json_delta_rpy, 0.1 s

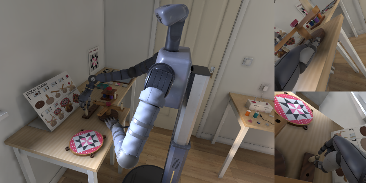R 596 -55 932, 0 0 -100, 25 97 0, 9, tips 15 29 124, 15 64 126, 6 43 74, -10 40 66, -22 39 59. L 355 -11 825, 18 -26 -95, -54 78 -32, 30, tips 56 -104 74, 27 -143 97, 5 -153 102, -17 -145 98, -40 -124 84. Base. Camera 23 831 1650, 19 -86 -48, -96 -26 8

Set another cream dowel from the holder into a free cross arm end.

{"right": {"grip": 0.02}, "left": {"grip": 0.15}}
